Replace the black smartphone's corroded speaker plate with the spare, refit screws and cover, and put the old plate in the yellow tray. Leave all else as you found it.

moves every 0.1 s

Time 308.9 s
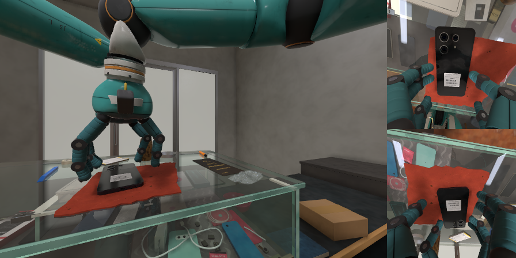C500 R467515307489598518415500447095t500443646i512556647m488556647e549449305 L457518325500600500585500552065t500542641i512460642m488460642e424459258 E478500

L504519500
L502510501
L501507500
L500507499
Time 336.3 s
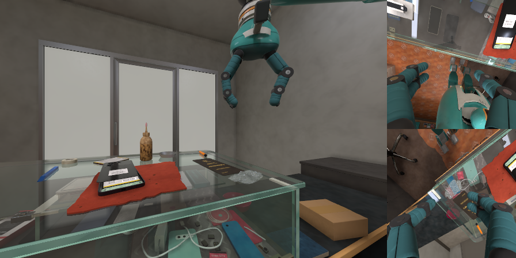C500 R530484314500600500402500521060t500461645i512538647m488538646e601439292 L430481272500600500585500553088t500553645i512448646m488448646e388441214 E478500

R499500500
hold
hold
hold
B500499503
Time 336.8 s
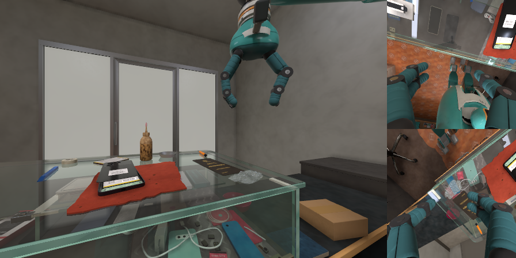C500 R529484314500600500402500521060t500461645i512538647m488538646e601439292 L430481272500600500585500553088t500553645i512448646m488448646e388441214 E478500

B501498512
L500500500 B501495525
R500500501 B502492538
B503490550
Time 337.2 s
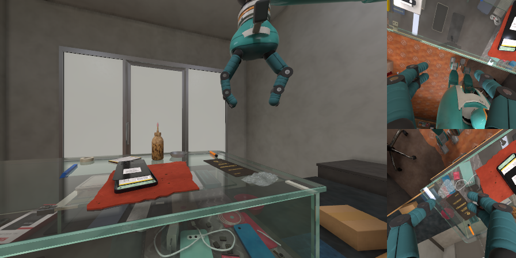C500 R529484314500600500402500521060t500461645i512538647m488538646e602439290 L430481272500600500585500553088t500553645i512448646m488448646e387441216 E478500

B504489559
B504487566
B504486572
B504486574
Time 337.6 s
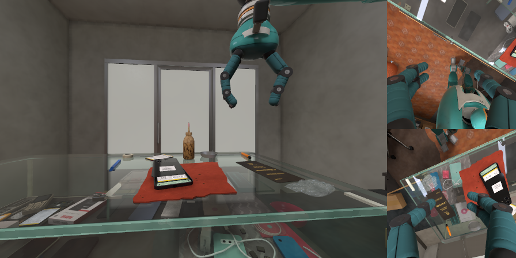C500 R529484314500600500402500521060t500461645i512538647m488538646e602439289 L430481272500600500585500553088t500553645i512448646m488448646e387441217 E478500

B504486575
B504486574
B504486568
L500500500 B504488561
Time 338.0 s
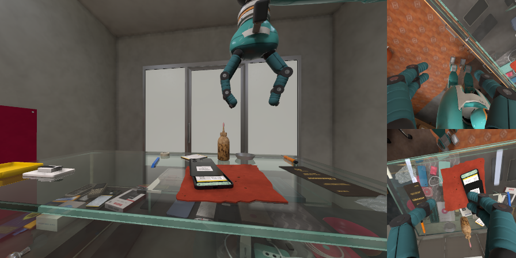C500 R529484314500600500402500521060t500461645i512538647m488538646e602439289 L430481272500600500585500553088t500553645i512448646m488448646e387441216 E478500

B503490552
B502492541
B502494530
B501497516
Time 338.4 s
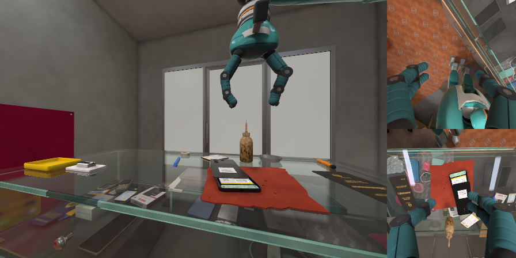C500 R529484314500600500402500521060t500461645i512538647m488538646e601439291 L430481272500600500585500553088t500553645i512448646m488448646e387441214 E478500

hold
hold
hold
hold
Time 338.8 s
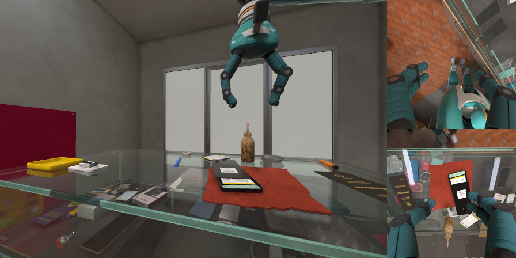C500 R529484314500600500402500521060t500461645i512538647m488538646e601439292 L430481272500600500585500553088t500553645i512448646m488448646e388441214 E478500

hold
hold
Rt500496501i500505501m500505501
Rt500485504i500516503m500516503
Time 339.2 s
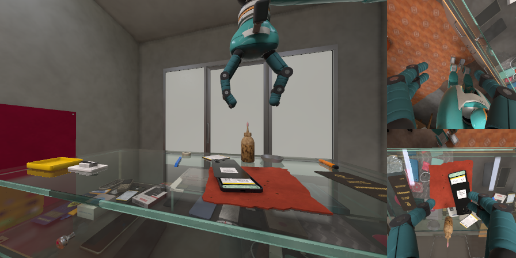C500 R529484314500600500402500521065t500458646i512541648m488541647e601439292 L430481272500600500585500553088t500553645i512448646m488448646e388441214 E478500

Rt500473502i500527501m500525502
Rt500470499i500527499m500525500
Rt500480497i500520497m500521497
Rt500489497
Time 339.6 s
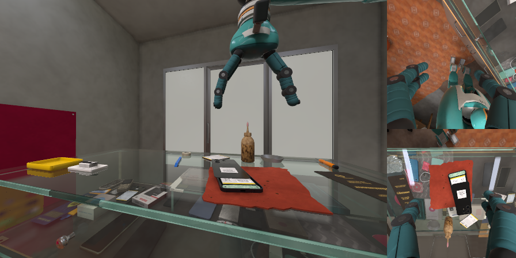C500 R529484314500600500402500521126t500427647i512571647m488570648e601439292 L430481272500600500585500553088t500553645i512448646m488448646e387441214 E478500

Rt500496498
Rt500499499
R502500501t500503500i500497500m500497500
R517505509500502500500t500512500i500488500m500488500
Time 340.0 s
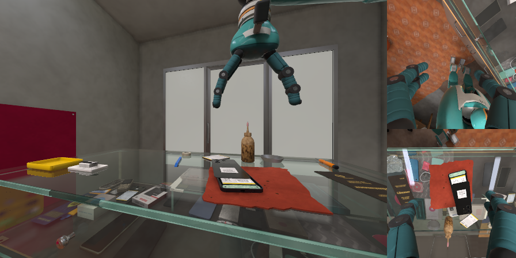C500 R530484314500600501402500522126t500427646i512571647m488571647e601439292 L430481272500600500585500553088t500553645i512448646m488448646e388441214 E478500

R536510519500503500500t500512500m500488500
R546513523500504500500t500510499i500490499m500489499
R547513524500504500500t500507500i500490500m500489500
R545512523500504500500t500506500i500489500m500488500
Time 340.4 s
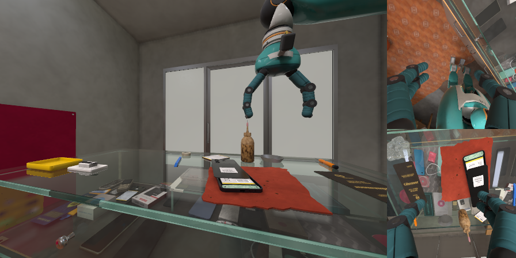C500 R549489325499600500404499527097t500441646i512556647m488555647e612445286 L430481272500600500585500553088t500553645i512448646m488448646e387441214 E478500

R545512524500504500500t500506500i500488500m500488500
R546513524500505499500t500506500i500489498m500488497
R546513523500505499500t500507500i500488493m500488492e514505489
R546514523501504499500t500508500i500488487m500487485e512504489
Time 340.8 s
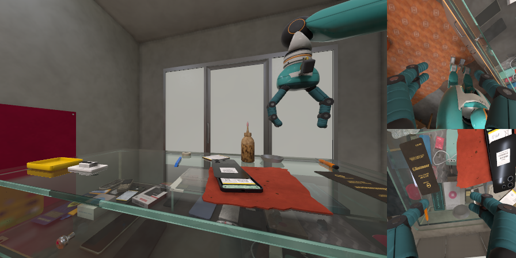C500 R569495336500600499406500534073t500449646i512540642m488538641e619449281 L430481272500600500585500553088t500553645i512448646m488448646e387441214 E478500

R543515523501504500500t500509497i500488486m500489487e509505492
R540519521t500510494i500490491m500490492
R537520519t500510490i500490496m500490497
R534521518501501499500t500512487i500494499m500494499
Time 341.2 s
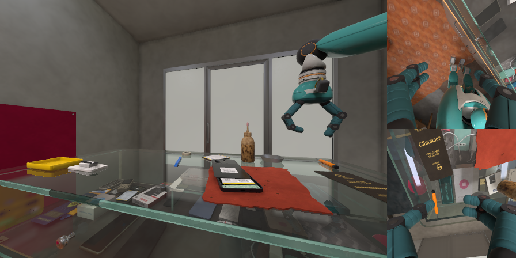C500 R586503345499600500407500537046t500462638i512526631m488525631e623451279 L430481272500600500585500553088t500553645i512448646m488448646e387441214 E478500

R532524517t500511490i500495500m500495500
R532526516t500508494i500495500m500496500
R532526516t500506498
R531525517t500505500i500497500
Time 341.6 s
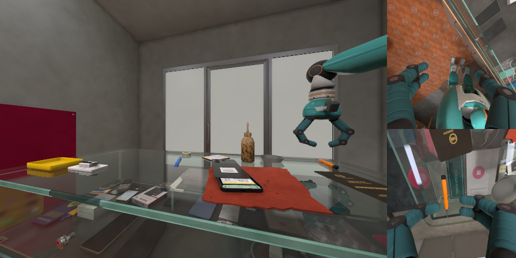C500 R600514352500600499407500537031t500473629i512521631m488521630e623454280 L430481272500600500585500553088t500553645i512448646m488448646e387441214 E478500

R529524516t500506500
R519515510t500505499i500499499m500499499
R507505503t500502500i500499500m500499500
Rt500502499i500497499m500498499
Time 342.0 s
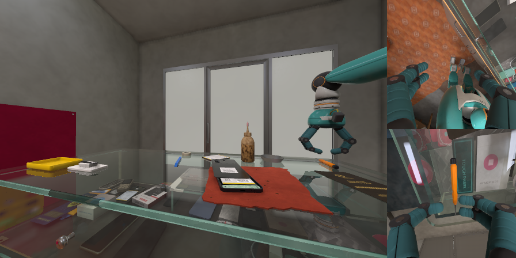C500 R607520356499600500407500537025t500478629i512520630m488520630e622457282 L430481272500600500585500553088t500553645i512448646m488448646e387441214 E478500

Rt500506497i500494498m500494498
Rt500501500i500501500m500500501
hold
Rt500498502
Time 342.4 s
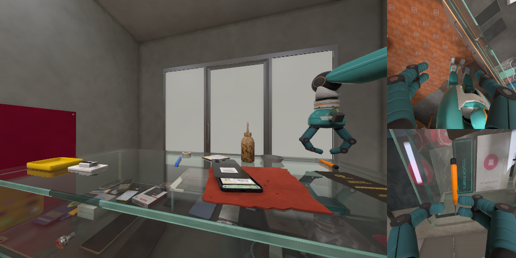C500 R607520356500600500407500537022t500480629i512519630m488519630e622457282 L430481272500600500585500553088t500553645i512448646m488448646e387441214 E478500

hold
Rm500501500
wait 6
R501501501
hold
R500500500
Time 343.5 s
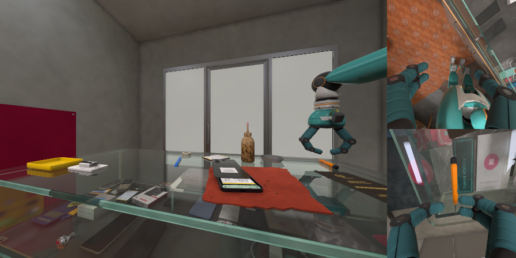C500 R607520356500600500407500537024t500479629i512520630m488520631e622457282 L430481272500600500585500553088t500553645i512448646m488448646e387441214 E478500

hold
R500501500
R497508502500499500500
R494517503
R495517502
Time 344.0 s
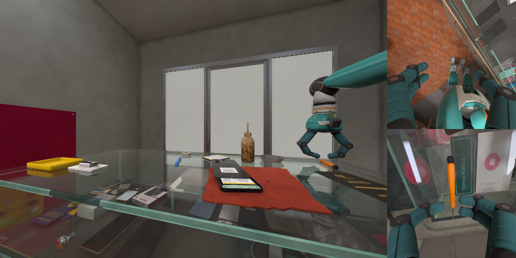C500 R605525357500600500407500537024t500479629i512520630m488520631e621458283 L430481272500600500585500553088t500553645i512448646m488448646e387441214 E478500

R498513501
R499509500
R500508500
R500505500
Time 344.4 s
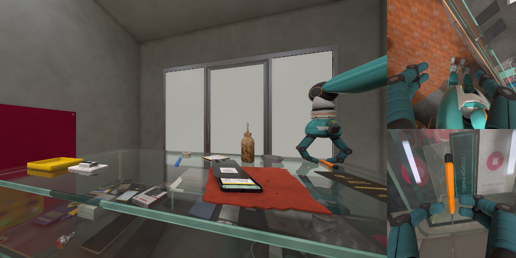C500 R605528357499600500407500537023t500479629i512520630m488520630e621459284 L430481272500600500585500553088t500553645i512448646m488448646e388441214 E478500

R500504500500499500500
Ri500500501
Rt500499501
Rm500501501
R500503500t500499502
R500502500
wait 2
Rt500504501i500496501m500496501
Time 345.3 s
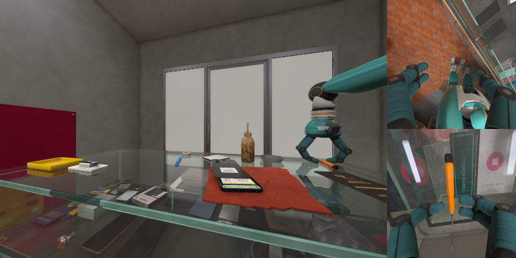C500 R605528357500600500407500536023t500479629i512519630m488520630e621459284 L430481272500600500585500553088t500553645i512448646m488448646e388441214 E478500

Ri500495500m500495500
Rt500504500i500495500m500495500
Rt500503500i500495500m500495500
Ri500495500m500495500
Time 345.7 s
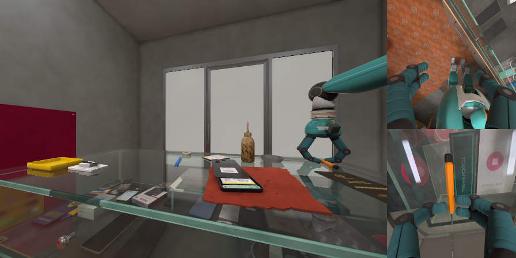C500 R605528357499600500407499536011t500484629i512513630m488513630e621459284 L430481272500600500585500553088t500553645i512448646m488448646e388441214 E478500

Rt500502501
Rt500503501i500496501m500495501
Rt500498501i500500501
Rt500500499i500499499m500499499
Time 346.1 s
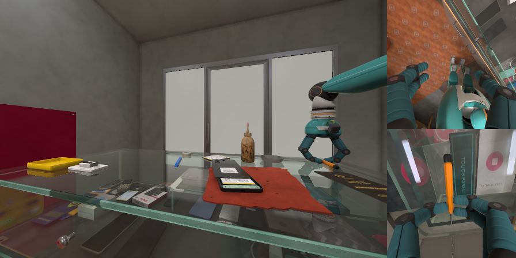C500 R605527357499600500407499536008t500485629i512510631m488510631e621459284 L430481272500600500585500553088t500553645i512448646m488448646e388441214 E478500

Rt500503498i500498498m500498498
Rt500506497i500496498m500497498
hold
Rt500506498i500495499m500496499
Rm500496498
Ri500495498
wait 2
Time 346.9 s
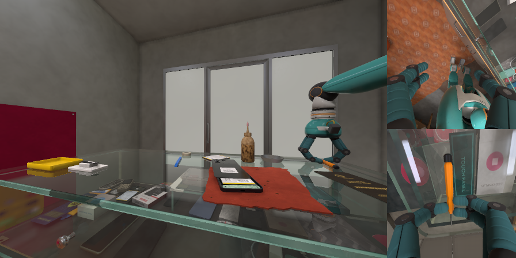C500 R605528357499600500407499536006t500487628i512510630m488509630e621459284 L430481272500600500585500553088t500553645i512448646m488448646e388441214 E478500

hold
R501495500
R500488500e498493500
R500482500
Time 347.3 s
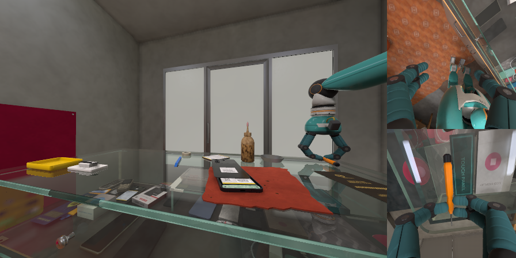C500 R605524357500600500407500536006t500486629i512509630m488509630e621458283 L430481272500600500585500553088t500553645i512448646m488448646e387441214 E478500

R500483499
R500491499
hold
R500500501
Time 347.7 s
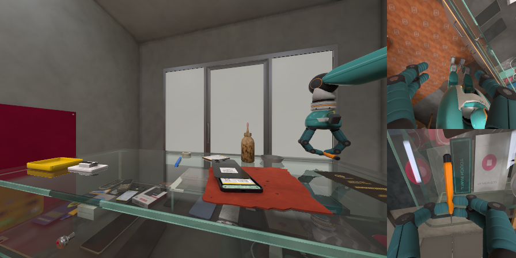C500 R605521357500600500407500536006t500486629i512509630m488509630e621456283 L430481272500600500585500553088t500553645i512448646m488448646e387441214 E478500

hold
hold
hold
Lt500495502i500502501m500502502
Lt500474506i500512506m500512506
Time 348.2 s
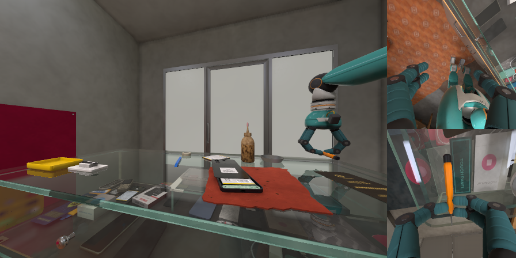C500 R605521357500600500407500536006t500486629i512509630m488509630e621457283 L430481272500600500585500553084t500550647i512449647m488448647e388441214 E478500

Lt500449504i500527508m500524509
Lt500432493i500535508m500537507
Lt500433479i500529504m500532503
Lt500454478
